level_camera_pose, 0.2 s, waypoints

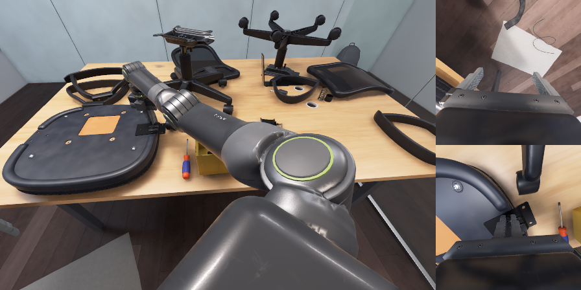R -287 486 611, 0 100 0, 97 0 -23, 10. L -597 520 117, 0 100 0, -65 0 -76, 110. Camera 586, 0 73 69, 100 0 0
R428622403500600500597500477010 L351630279500600500435500424110

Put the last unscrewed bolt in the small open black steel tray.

R428621403500600500596500527000
